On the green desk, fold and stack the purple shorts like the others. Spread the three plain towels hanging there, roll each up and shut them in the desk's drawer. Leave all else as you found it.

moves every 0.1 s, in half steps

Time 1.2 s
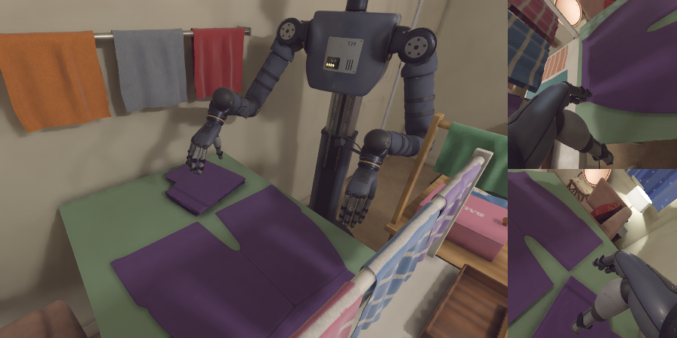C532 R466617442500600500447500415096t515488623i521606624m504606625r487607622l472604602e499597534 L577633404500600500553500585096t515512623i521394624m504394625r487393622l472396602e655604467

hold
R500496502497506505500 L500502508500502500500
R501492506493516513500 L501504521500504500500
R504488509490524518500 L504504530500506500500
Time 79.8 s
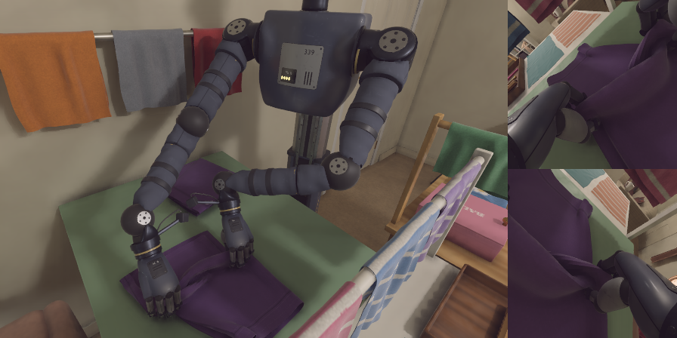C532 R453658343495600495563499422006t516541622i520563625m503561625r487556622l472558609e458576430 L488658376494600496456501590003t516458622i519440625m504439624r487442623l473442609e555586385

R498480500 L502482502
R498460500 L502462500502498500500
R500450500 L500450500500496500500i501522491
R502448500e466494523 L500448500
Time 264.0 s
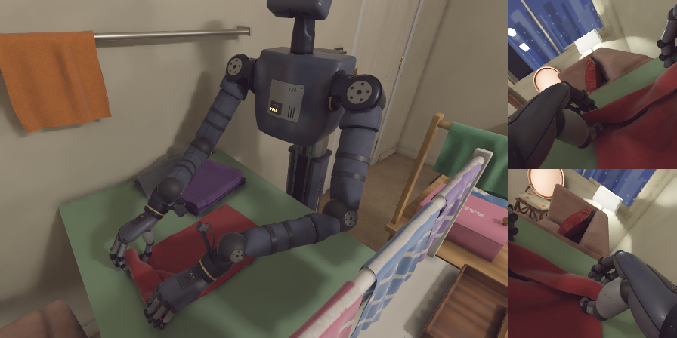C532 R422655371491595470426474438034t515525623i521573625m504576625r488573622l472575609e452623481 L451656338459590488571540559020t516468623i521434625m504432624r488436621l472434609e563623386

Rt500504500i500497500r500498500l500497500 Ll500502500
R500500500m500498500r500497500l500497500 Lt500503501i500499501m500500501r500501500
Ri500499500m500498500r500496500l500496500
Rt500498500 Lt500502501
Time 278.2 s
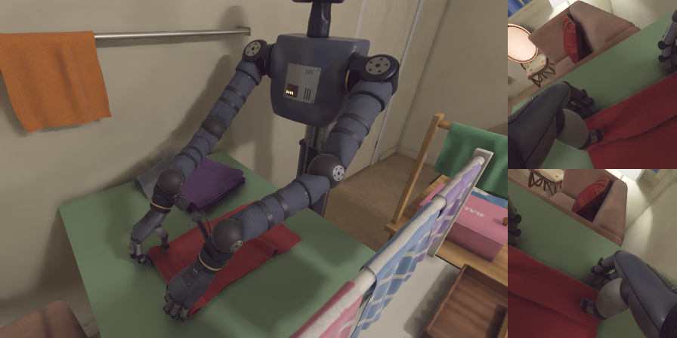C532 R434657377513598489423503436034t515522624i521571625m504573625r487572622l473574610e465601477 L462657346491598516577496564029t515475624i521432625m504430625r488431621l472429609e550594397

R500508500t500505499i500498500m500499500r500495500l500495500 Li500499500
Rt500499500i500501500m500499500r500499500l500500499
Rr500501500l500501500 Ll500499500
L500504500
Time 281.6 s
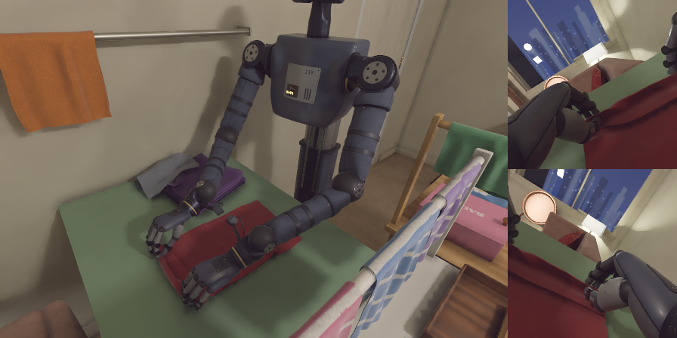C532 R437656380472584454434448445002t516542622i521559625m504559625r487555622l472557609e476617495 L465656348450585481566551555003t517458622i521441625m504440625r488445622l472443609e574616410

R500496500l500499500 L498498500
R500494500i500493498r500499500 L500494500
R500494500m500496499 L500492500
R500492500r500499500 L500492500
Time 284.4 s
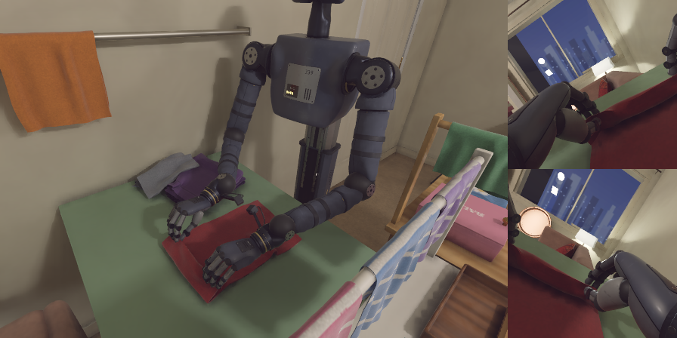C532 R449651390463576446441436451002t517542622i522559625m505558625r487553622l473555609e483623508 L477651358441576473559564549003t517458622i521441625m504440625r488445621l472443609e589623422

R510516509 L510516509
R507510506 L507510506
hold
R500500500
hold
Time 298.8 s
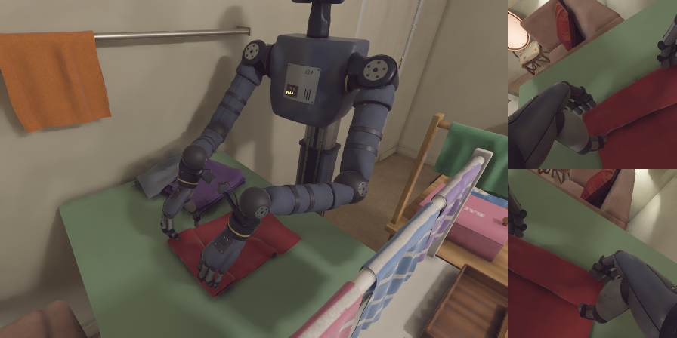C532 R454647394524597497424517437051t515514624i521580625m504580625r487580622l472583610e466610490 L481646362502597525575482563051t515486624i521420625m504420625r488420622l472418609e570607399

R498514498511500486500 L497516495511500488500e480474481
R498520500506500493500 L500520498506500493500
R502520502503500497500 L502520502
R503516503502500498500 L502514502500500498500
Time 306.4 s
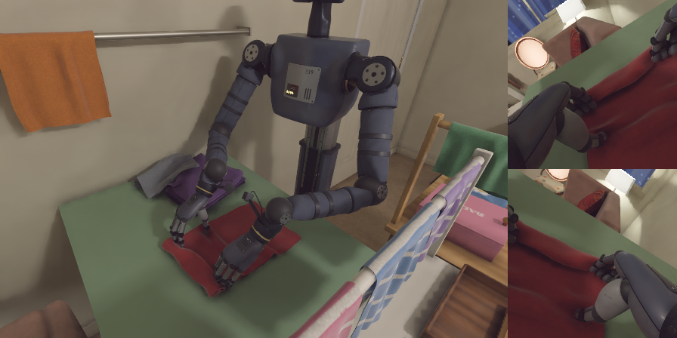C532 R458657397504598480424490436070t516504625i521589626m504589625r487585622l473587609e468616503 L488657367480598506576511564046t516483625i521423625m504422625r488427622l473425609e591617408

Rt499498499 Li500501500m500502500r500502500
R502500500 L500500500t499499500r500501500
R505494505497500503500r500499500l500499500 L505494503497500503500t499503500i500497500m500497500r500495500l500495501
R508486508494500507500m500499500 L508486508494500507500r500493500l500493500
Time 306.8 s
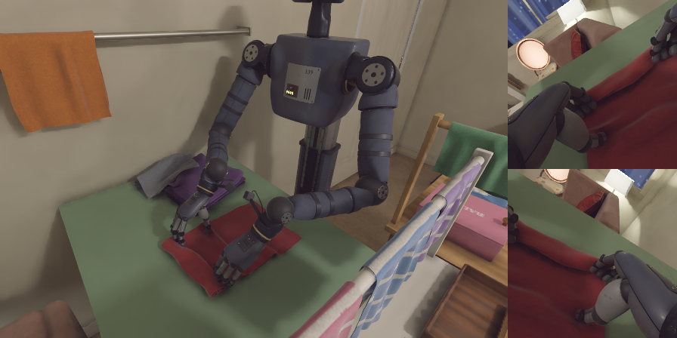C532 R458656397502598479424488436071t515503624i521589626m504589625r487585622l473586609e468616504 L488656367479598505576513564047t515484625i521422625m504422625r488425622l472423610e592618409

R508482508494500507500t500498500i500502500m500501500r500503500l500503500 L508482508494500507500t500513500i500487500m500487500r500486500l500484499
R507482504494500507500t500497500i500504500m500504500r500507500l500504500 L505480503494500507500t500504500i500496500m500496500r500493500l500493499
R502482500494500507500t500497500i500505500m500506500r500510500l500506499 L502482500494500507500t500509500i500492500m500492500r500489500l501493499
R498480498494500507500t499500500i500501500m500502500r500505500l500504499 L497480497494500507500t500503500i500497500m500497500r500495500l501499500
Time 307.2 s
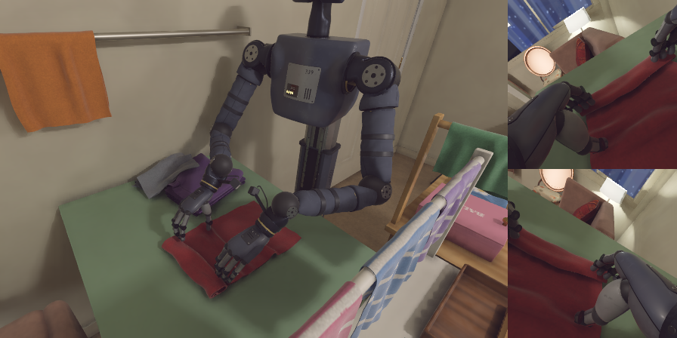C532 R459652398497597475425481437078t515500624i521593626m504593625r487593622l473592608e469617506 L489652368473596500575520563066t515494625i521413626m504413625r488413622l473412609e595618411

R495478495494500507500t500501500l500503499 L495480497494500507500
R493480494494500507500t500503500i500497500m500497500r500498500l499500500 L493478496494500507500m500501500r500501500l499500500
R490482491494500507500t500505500i500499500m500499500r500498500l500499500 L493482494494500507500t500495500i500502500m500502500
R488484489495500505500t500510500i500497500m500498500r500496500l500497501 L490484491494500507500t500498500i500503500m500502500r500502500
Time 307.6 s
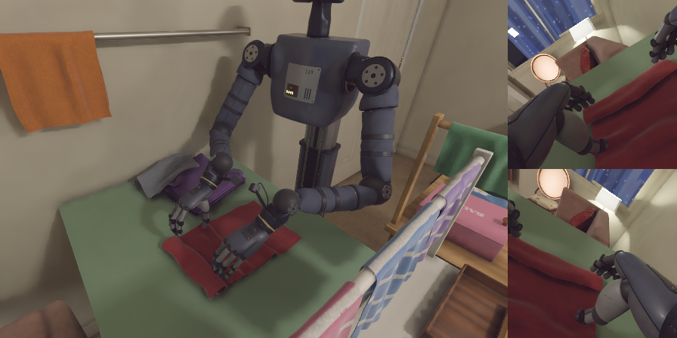C532 R457648396492595471426475438072t515504624i521591626m504592625r487591622l472592608e469617506 L487648367468595496574527562065t515493625i521412626m504413625r488412622l472411609e595619411

R485486486500500500500t500501500i500501500m500499500 L486488489500500500500i500501500
R481488485506500493500t500505500i500497500m500497500r500496500l500497501 L483488484506500491500t500494500i500504500m500503500r500502500l501502500
R478490481509500490500t500501500i500497500m500496500r500497500 L479490483509500488500t500500499i501500500m500501500
R474490478509500490500t500503500m500495500r500496500l500496500e478480470 L476492480510500490500t500495500i500503500m500502500r500503500l500502500
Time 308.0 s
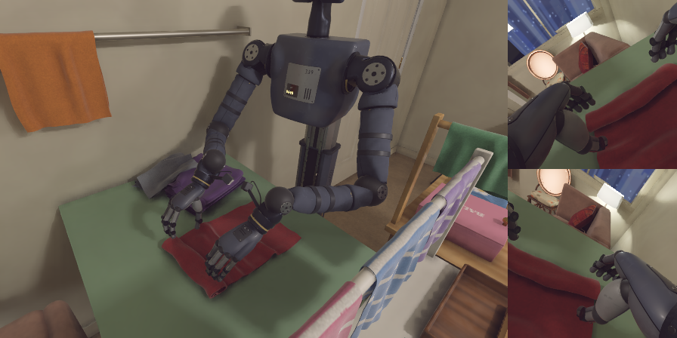C532 R453645392497597475424481437064t515509624i521588626m504588625r487587622l472589609e466614502 L483645363474597500575520563060t515490624i521415626m504415625r488414622l473413609e590616407

R472492477508500492500i500496500m500495500r500497500l500497500 L474492478510500490500t500500499i500501500l500501500
R472496479506500491500i500496500 L474494480509500490500t500494500i500504500m500502500
R485498486503500495500i500501500m500499500 L484496488t500501500i500501500m500501500
Rt500506500i500499500m500499500 Lt500502500
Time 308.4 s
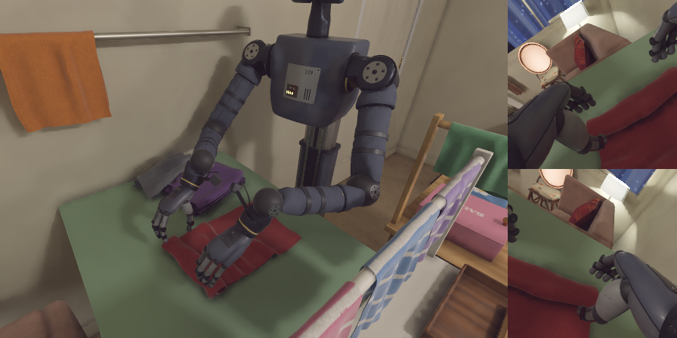C532 R448645389502598479424487436060t515510624i521586626m504584625r487585622l472586609e463611496 L479645360479598506576512564055t515487624i521418626m504416625r488416622l473414609e582613402

Rt501500500i500501500 Li500499500
Rt500505500i500496500m500498500
R498502500500500498500t500497500i500499500m500501500r500501500l500501500 L498502498500500498500t500501500i500499500r500499500
R491514494506500491500 L492514492506500491500
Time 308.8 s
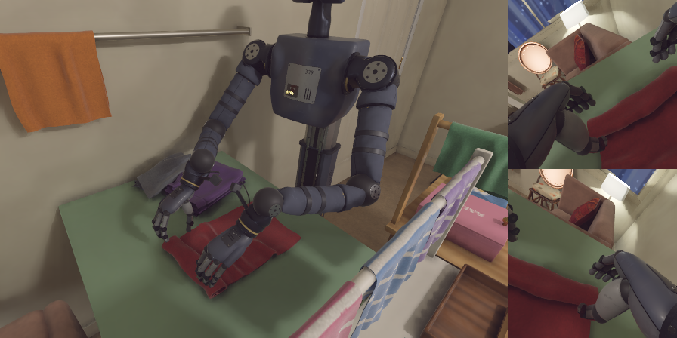C532 R448645389503598479424489436056t515512624i521584626m504584625r487585622l472587609e463610496 L479645360481598506576511564058t515490624i521417626m504416625r488416622l473414609e581613402

R486524489513500487500t500495500i500502500m500502500l500501500 L486524489513500487500t500501500i500499500m500499500l500499500
R488526489514500483500r500501500l500501500 L486526491516500483500
R491524494514500485500t500499500 L490526491514500483500l500500501
R497522497510500490500 L495522497509500488500l500501500
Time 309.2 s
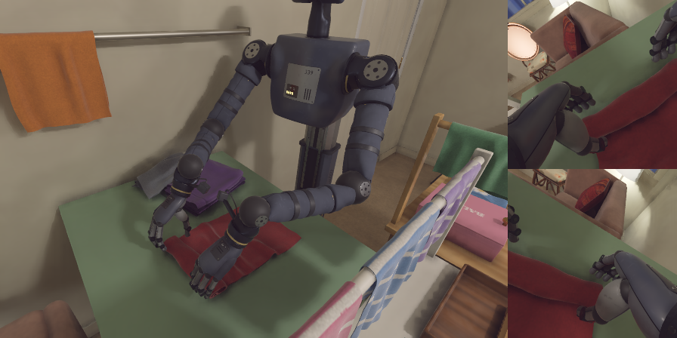C532 R446651387515598490423505436061t515509624i521585626m504585625r487586622l472588609e463608490 L477651358493598517577495564059t515490624i521416626m504416625r488415622l472412610e573608399

R498520500506500493500t500501500i500501500r500499500l500499500 L500520500504500493500t500498500r500501500
R498520500503500495500t500505500i500498500m500498500 L500520500503500495500t500499500i500501500m500501500l499499499
R498520500503500495500t500501500i500498500m500499500 L500520500505500495500i500499500m500501500l500501500
R500520500503500495500t500504500m500498500 L498518500505500495500i500501500l500501500
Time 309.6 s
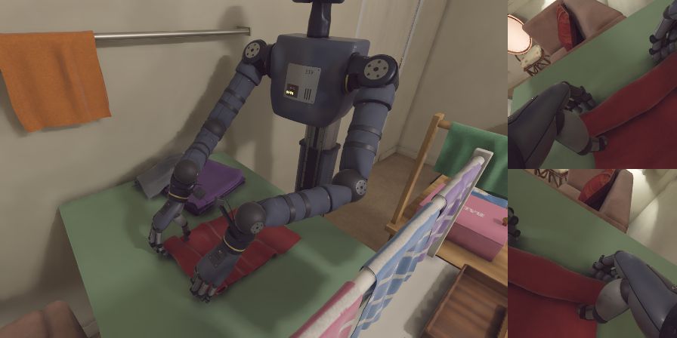C532 R446655387519598493424510436057t515511624i521584626m504584625r487585622l472587609e463607487 L477655358497598520576489564058t515489624i521416626m504416625r488416622l472414609e569607399

R500516500505500497500t500498500m501500500 L498516498503500497500m500501500
R500508500502500498500m500501500 L500508500500500498500
Rm500501500
hold
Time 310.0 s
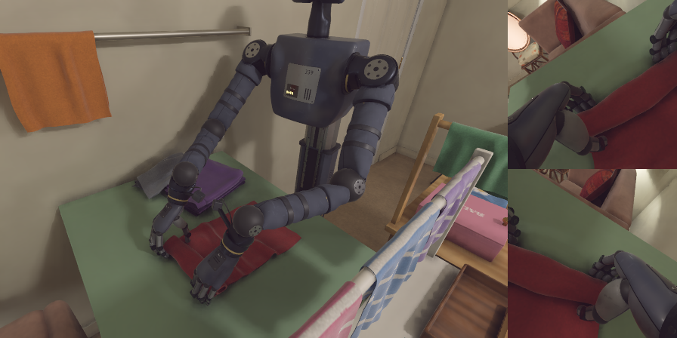C532 R446657387520598494424512436059t515510624i521584626m504584625r487585622l472587609e464607486 L477657358498598521576487564057t515489624i521417626m504417625r488416622l472415609e568607399

L500500500
Rt500503500i500497500m500497500r500497500l500497500 Lr500504500l500503500
Rt500505500i500499500m500499500r500494500l500494500 Lt500495500i500502500m500501500r500506500l500505500
Rt500504500i500497500m500496500r500496500l500496500 Lt500496500i500504500m500504500r500503500
R500498500m500499500r500495500l500496500 L500498500t500495500i500505500m500505500r500502500
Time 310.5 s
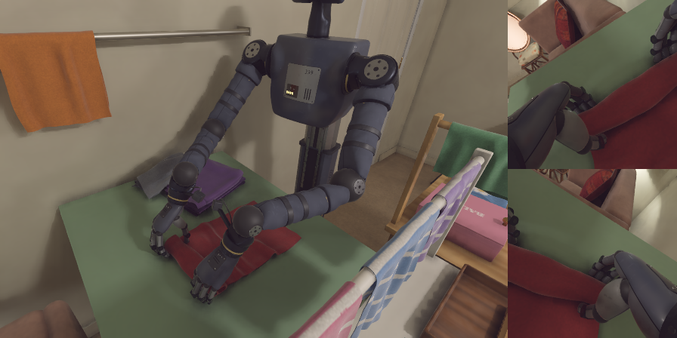C532 R446657387520598494424512436053t515514624i521581626m504581625r487580622l472582609e464607487 L477657358498598521576487564051t515486624i521420626m504419625r488421622l472419609e568607399

R498498500t500507499i500495499m500497499r500496500l500496500 Lt500496500i500505500m500505500r500504500l500503500
Rt501513498i500493499m500496499r500496500 L498498500500500502500t500496500i500505500m500505500
R500498498500500502500t501514498i500492499m500495499r500496500l500497500 Lt500496500m500501500r500506500l500505500
R500498498497500503500t501511499i500493500m500494500r500495500l500496500 L500500500498500502500t501490499i500506499m500503500r500505500l500505500
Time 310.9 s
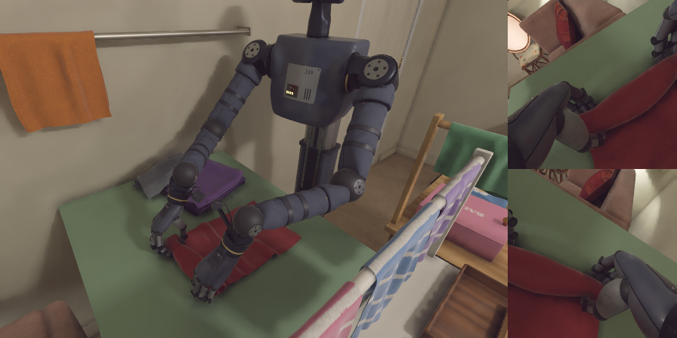C532 R446657387519598494424511436033t516526623i521573625m504577624r487575622l472577609e464607486 L476657358497598521576488564042t515481624i521425626m504424625r488426622l472424609e568607399

R500498500495500505500t500508499i500494500m500494500r500494500l500495500 L502498500495500505500t501485497i500508498m500504499r500505500l500505500
R500498502495500505500t500506499i500494499m500494500r500494500l500494500 L502498500495500505500t501487497i500508498m500505499r500504500l500504500
R502498502497500505500t500506499i500494499m500495500r500495500l500494500 L500498500497500505500t500490498i500506499m500505499r500504500l500504500
R500498500497500505500t500505499i500495499m500495500r500495500l501495500 L500498500497500505500i500504500m500504500r500504500l500504500
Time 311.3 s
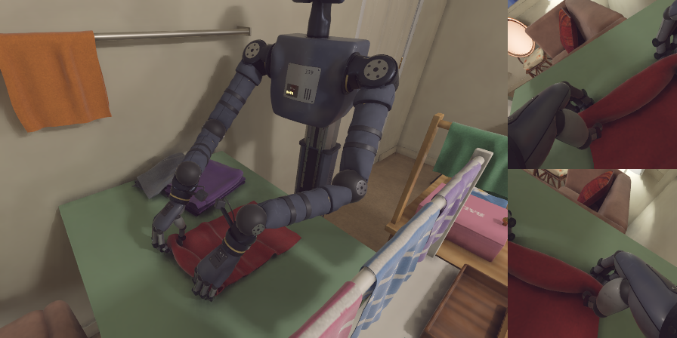C532 R446656387515598491423506436018t516534622i521566624m504569624r487568622l472570609e464608488 L476656358494598518577494564020t516467622i521434624m504430624r488432622l472429609e570608400

R500498498495500503500t500504499i500496500m500496500r500496500l501496500 L500498500495500505500t500496500i500504500m500504500l500504500
R500498500495500503500t500504500i500497500m500496500r500496500l500497500 L500498498495500505500t500496500i500504500m500504500r500503500l500504500
R500498500494500507500t500504500i500497500r500497500l500497500 L502498500495500505500t500496500i500504500r500503500
R500498500493500511500t500504499i500496499m500497499r500497500l500497500 L502498500494500509500t500495499i500505499m500503500r500504500l500503500
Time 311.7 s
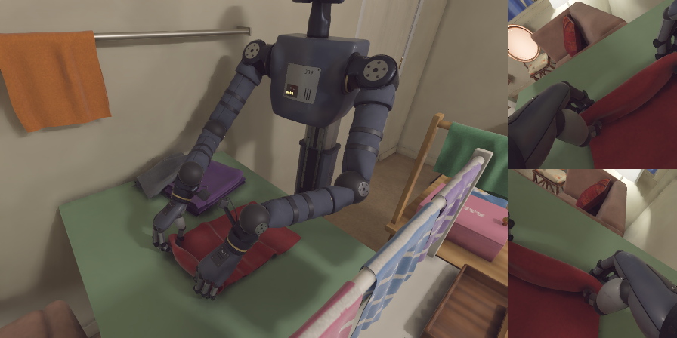C532 R445656386511598486423500436011t517538622i521562624m504565624r488564622l472566609e464609490 L476656357489599513577500564014t516464622i521436625m504434624r488436622l472434609e572609400

R502500502491500512500t500505499i500496500m500496500r500496500l500496500 L502500502491500512500t500495499i500506499m500504500r500504500l501503500
R502500502489500514500i500496500 L502500500489500514500t501494499l501503500
R502498500489500514500m500497500l500498500 L502498502489500514500i499506499r500502500l500503500
R502498502489500514500t500506498i499495498m500497499r500497500l500497500e502508519 L502498502489500514500t501494498i499507498m500503499r500502500l500503500
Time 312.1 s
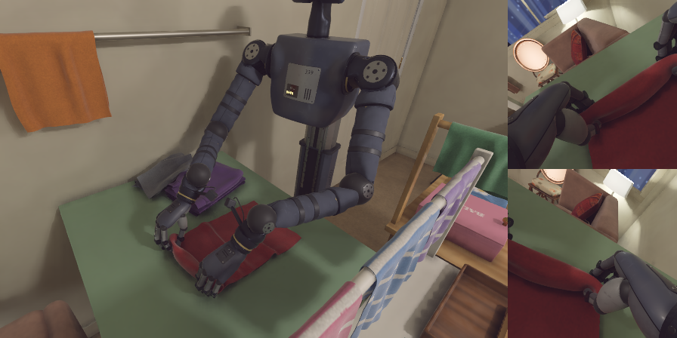C532 R445655386501598478424487436008t517539622i521561625m504562625r488560622l472562609e466611493 L476655357479598505576513564011t515462622i521437625m504436625r488439622l472438609e577613403

R500498502487500513500i499494498m500496499 L502498500489500514500t501494498m500504499r500503500
R500500500489500514500 L500498500488500516500t501494498i500507498l500502500
R502498500489500512500 L500498502489500514500
Rr500499500 L502500502
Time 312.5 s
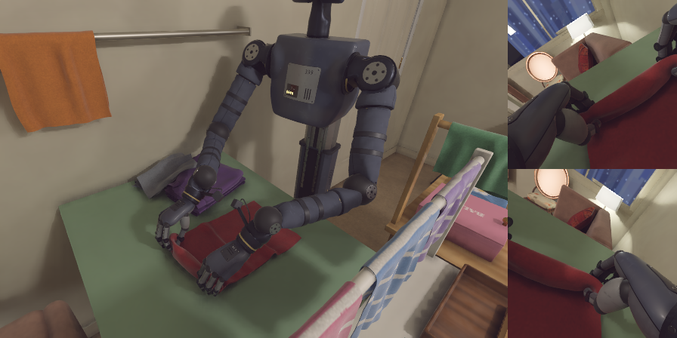C532 R445655386492595470426475438006t516539622i520560624m504561625r488558622l472560609e467613497 L476655357469595497574526562008t516461622i521439625m504438624r488442622l472440609e582616407

Rl500499500 L502500500498500502500
Li499507498
hold
Lt501494498m500503499r500501499l500501500
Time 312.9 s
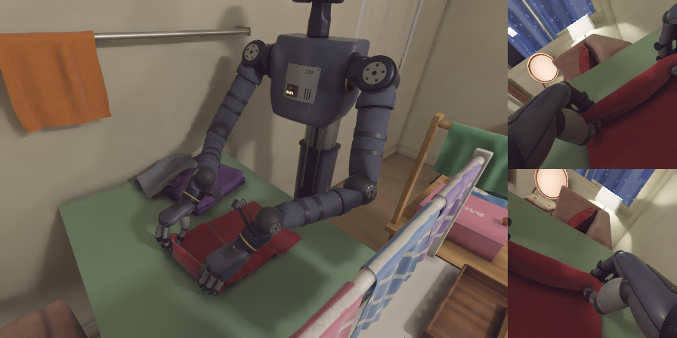C532 R445655386492595470426474438006t516539622i520561624m504561625r488557622l472559609e467614497 L476655357469595497574526562007t516461622i521439625m504438624r488442622l472440609e582616407

R502500500500500502500t500506498
R500500500 L498498500500500502500
R498498498498500502500 L498498500497500503500
R497496497497500503500 L498498498497500503500
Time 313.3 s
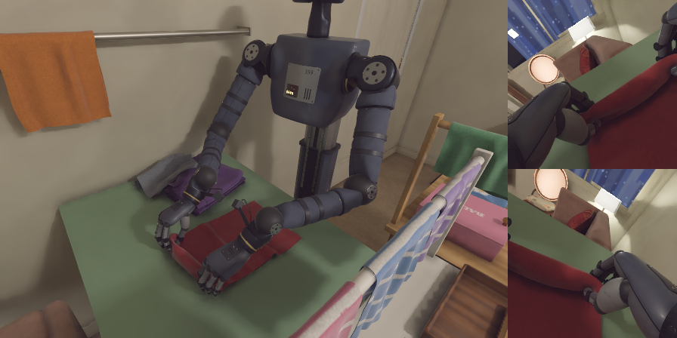C532 R445655386491595469426473438006t516540622i520561624m504561625r487557622l472559609e468614497 L476655357468595496574528561007t516461622i521439625m504439624r488442621l472441609e582616407

R497498497497500505500 L495498497497500503500
R492498492495500505500 L488496489495500505500
R484498488494500507500 L478496481494500507500
R479496483494500509500 L467496472494500509500i500507498
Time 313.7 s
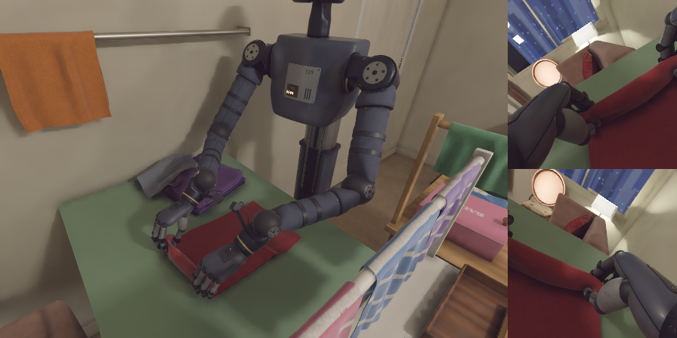C532 R442654384486593466428467439006t516540622i520561625m504561625r487557622l472559609e468614497 L472654354464593493573533560007t516461622i521439625m504439624r488442621l472441609e580615407

R476496480494500509500 L460496468494500509500
R479494483492500508500 L465494472492498508500
R486494489492500508500 L476494480492498508500r500501500
R498494500489500512500 L492494492489500514500
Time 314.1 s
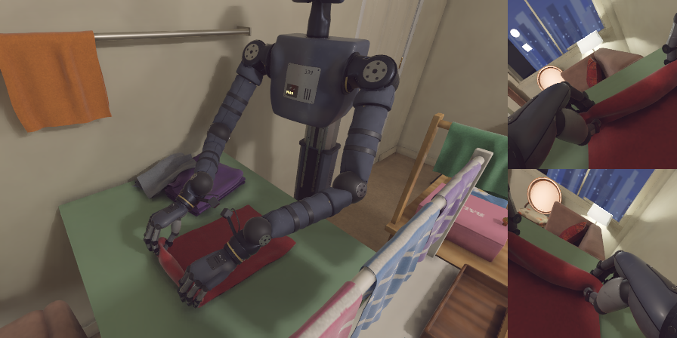C532 R438653380480590460430458442006t516540622i520561625m504561625r487557622l472559609e468613494 L465653348457590487570542558007t516461622i521439625m504439625r488443621l472441609e573613405

R509492506484500517500 L505492505483500519500
R515494514483500521500e521520525 L517494514483500521500
R519496517483500521500e522520528 L521494517483500521500
R519500517486500517500e521516523 L519500515486500515500
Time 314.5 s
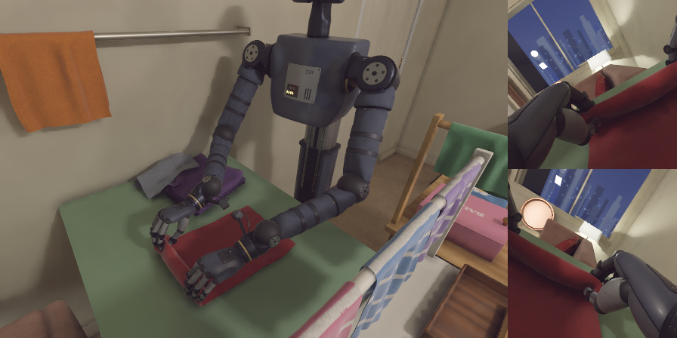C532 R441651383467580450438442448006t516540622i520561625m504561625r487557622l472559609e473617500 L468651350445580476562558552007t516460621i521439625m504439625r488443621l472441609e579618411

R518502512489500512500 L515504516491500510500
R516504512492500508500 L516504512494500509500
R515508514494500507500 L517508514494500509500
R515510514494500509500 L517510514492500508500
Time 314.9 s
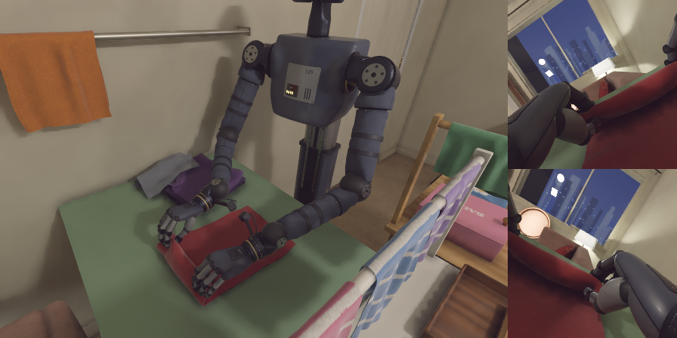C532 R444652386462575445442435451005t516540621i520561625m504561625r487557622l472559609e476619503 L471652353440575472558565549007t516460621i521439625m504439625r488443621l472441609e583620416

R515514514494500509500 L513512513492500508500
R510508509 L508510508
hold
R500500500498500500500
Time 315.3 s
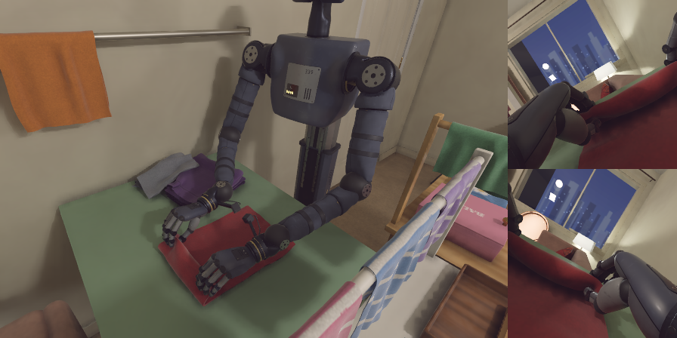C532 R446654387460572444444432453005t516540621i520561625m504561625r487557622l472559609e478621505 L473654355437572470556568547007t516460621i521439625m504439625r488443621l472441609e584622419

hold
R500500500
hold
R500496500506500493500 L500496500506500493500
R500492500514500485500 L500492500511500486500
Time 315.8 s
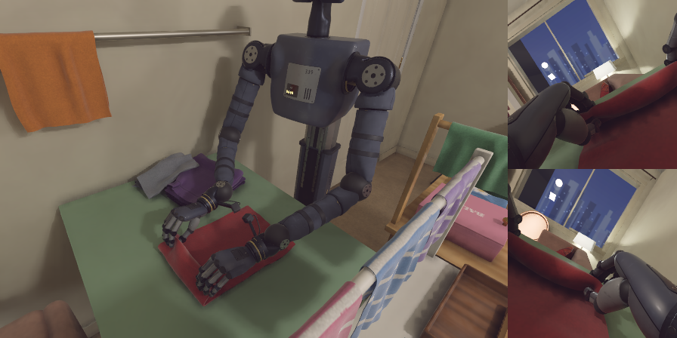C532 R446654387461574445442434452005t516540621i520561625m504561625r488557622l472559609e478621505 L473654355439574472558566548007t516460621i521439625m504439625r488443621l472441609e584622419

R500490500516500483500 L500490500514500483500
R500492500516500483500 L502492500517500481500
R500494500515500481500t500502499i500496499m500499499r500501500l500501500 L502492500517500481500t500497500i500505499m500502500r500499500l500499500
R500494502515500481500t499495501i500501500m500502500r500505500l500506500 L502494500517500481500t499505502i500499500m500498501r500494500l500494500e498488471
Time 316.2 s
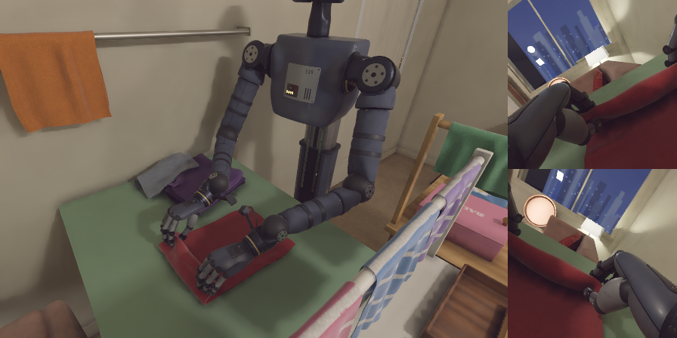C532 R446652387473584454434449445006t516539622i520560624m504560624r487557622l472559609e475619504 L474652355450585481566551555007t516461622i521439625m504439625r488443621l472441609e584620414

R502496502514500483500t499490503i501505501m500505501r500508500l500508500 L502496502514500483500t499510502i500496500m500496500r500491500l500492500
R503498503514500485500t499489502i501506501m500505501r500508500l500508500 L502498502512500484500t499509502m500497500r500493500
R505498503513500487500t499490502i500506501m500505501r500506500l500506500 L503498503511500486500t500511501i500494500m500495500r500494500l500494500
R505500503513500487500t500496500i500503500m500502500 L505498503511500486500t500505500i500497500m500497500r500497500
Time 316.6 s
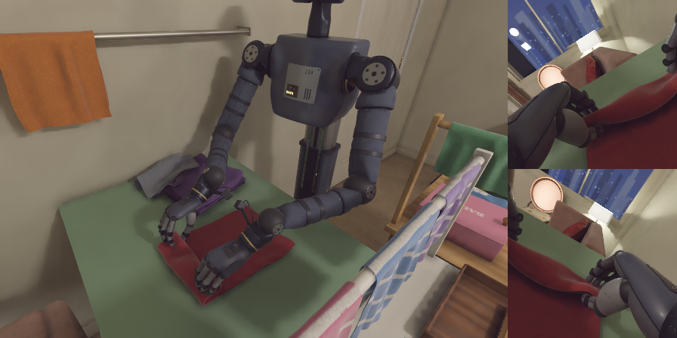C532 R447652388483592463429463440023t515528624i521566625m504566625r487566622l472568609e472617502 L475652356461592490571537560022t515472624i521435625m504435625r488434621l472433609e583618410

R505500503512500484500t500496500i500504500m500504500r500504500l500504500 L505500503512500484500t500504500i500496500m500496500r500496500l500495500
R505498503512500484500t500499500i500502500m500502500r500502500l500502500 L503500505514500485500
R505498505514500485500t500496500i500503500m500504500r500504500l500504500 L505500505514500485500t500503500i500497500m500497500r500496500l500497500
R505498505514500485500i500502500e485486486 L505498505514500485500t500503500i500497500m500497500l500497500
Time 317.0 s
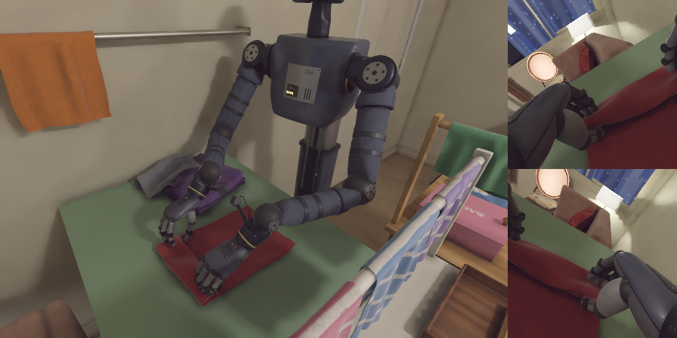C532 R449652390494596473425478437030t515525624i521569625m504569625r487570622l472572609e470616500 L476652357472596499575522563031t515476624i521430625m504430625r488430621l472428609e581615406

R505500505514500485500t500496500i500504500m500504500r500504500l500504500 L507500506514500485500t500504500i500497500m500496500r500497500l500497500
R505500505514500485500 L505498505514500485500i500497500r500497500l500497500
R507500506512500484500t500497500i500503500m500503500r500503500l500503500 L507500506512500482500t500503500i500497500m500497500r500497500l500497500
R507500506512500484500 L507498506512502484500
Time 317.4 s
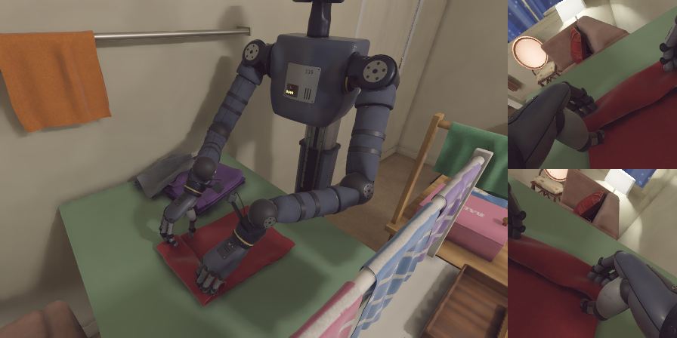C532 R451653391506598482423493436038t515521624i521573626m504574625r487574622l472576609e468613497 L478652359484598509576506564038t515480624i521427625m504426625r488426621l472424609e577612403

R503498503509500490500 L505500503508500492500
L500498500503500497500
L500500500
hold
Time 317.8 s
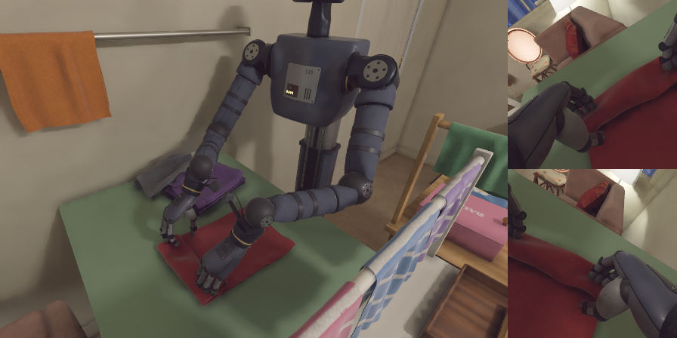C532 R452652392511598486423499436040t515519624i521574626m504575625r487575622l472577609e467613495 L479652359489599513577501564041t515481624i521425625m504425625r488425621l472423609e576611402

hold
R497500497506500493500 L497500497505500495500
R493502494511500488500 L493500494511500488500
R491502494511500486500 L491500494511500486500
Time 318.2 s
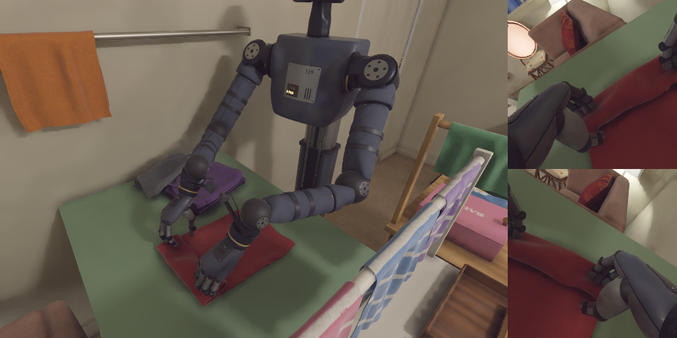C532 R451653391517598491423507436040t515519624i521574626m504575625r487575622l472577609e467611493 L478652359494598518577493564041t515481624i521425625m504425625r488425621l472423609e573609401

R493502494511500486500 L493502494511500486500
R497502495511500488500 L497504497511500488500
R498506498509500490500 L498506498509500490500
R498508500506500491500 L498508498506500491500
